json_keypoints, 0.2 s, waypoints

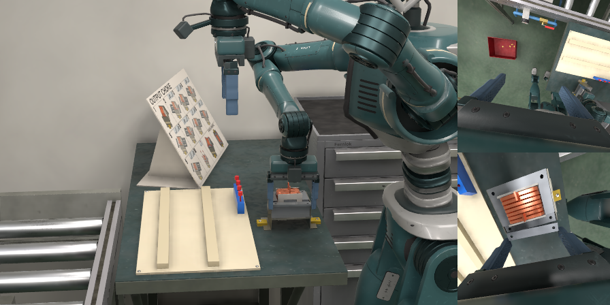R 254 -152 74, 0 -7 -100, -100 6 -1, 95. L 430 234 442, 0 0 -100, 0 -100 0, 110. Base. Camera 515 1585 788, -6 -95 -31, -100 6 -1
{"right": {"points": [253.3, -144.0, 194.1, 311.2, -155.4, 74.8, 196.5, -148.6, 73.9]}, "left": {"points": [430.1, 234.3, 561.9, 430.2, 169.2, 441.9, 430.0, 299.2, 441.9]}, "base": [0.0, 0.0, 0.000]}

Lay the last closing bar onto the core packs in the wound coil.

{"right": {"points": [255.4, -147.2, 194.1, 308.7, -157.4, 74.8, 203.6, -153.0, 73.9]}, "left": {"points": [430.2, 234.5, 561.8, 430.2, 169.4, 441.9, 430.1, 299.4, 441.8]}, "base": [-0.2, -0.1, 0.000]}
